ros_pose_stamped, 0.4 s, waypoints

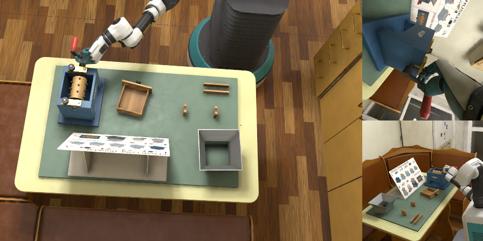R 543 -803 193, 2 -94 -35, 100 2 1, 1, tips 15 38 124, 24 54 125, 7 54 126, -10 43 56, -22 42 51. Base. Camera 1401 -451 1817, -35 6 -94, -5 100 8
pose: {position: {x: 0.5432, y: -0.8030, z: 0.1930}, orientation: {x: 0.576, y: 0.584, z: -0.399, w: 0.410}}
gripper: {position: 0.0010}
thumb: {thumb_x: 0.0152, thumb_y: 0.0382, thumb_z: 0.1237}
index: {index_x: 0.0237, index_y: 0.0542, index_z: 0.1249}
middle: {middle_x: 0.0072, middle_y: 0.0543, middle_z: 0.1258}
ring: {ring_x: -0.0105, ring_y: 0.0432, ring_z: 0.0556}
little: {little_x: -0.0222, little_y: 0.0421, little_z: 0.0508}
base: {forward: 0.0000, left: 0.0000, turn_left: 0.000}

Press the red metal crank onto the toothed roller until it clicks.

pose: {position: {x: 0.5532, y: -0.8033, z: 0.1936}, orientation: {x: 0.576, y: 0.584, z: -0.399, w: 0.410}}
gripper: {position: 0.0000}
thumb: {thumb_x: 0.0204, thumb_y: 0.0833, thumb_z: 0.0947}
index: {index_x: 0.0175, index_y: 0.0286, index_z: 0.1100}
middle: {middle_x: 0.0034, middle_y: 0.0301, middle_z: 0.1106}
ring: {ring_x: -0.0107, ring_y: 0.0435, ring_z: 0.0555}
little: {little_x: -0.0217, little_y: 0.0421, little_z: 0.0507}
base: {forward: 0.0001, left: 0.0001, turn_left: 0.000}
